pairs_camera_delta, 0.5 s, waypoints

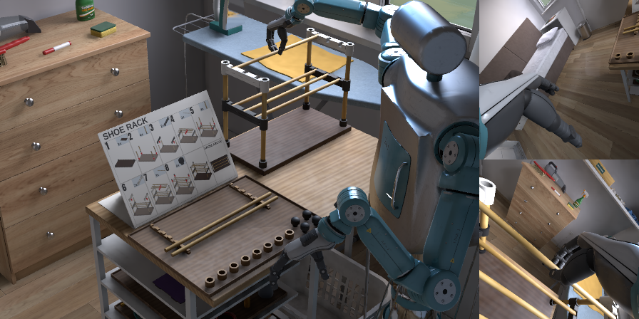R 127 -369 2586, 1 85 52, -69 -38 62, 7, tips 15 35 124, 23 57 125, 6 57 125. L 136 267 1727, 0 85 52, 98 -9 15, 96, tips 15 12 123, 21 -106 124, 4 -106 125. Base. Camera 1362, 0 -85 -52

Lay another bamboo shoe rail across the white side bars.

R: position x=+0 y=-2 z=-1 grip=+7 thumb thumb_x=+0 thumb_y=-3 thumb_z=+0 index index_x=+0 index_y=+3 index_z=+0 middle middle_x=+0 middle_y=+3 middle_z=+0 | L: position x=+0 y=+0 z=+0 | base forward=+0 left=+0 turn_left=+0.0
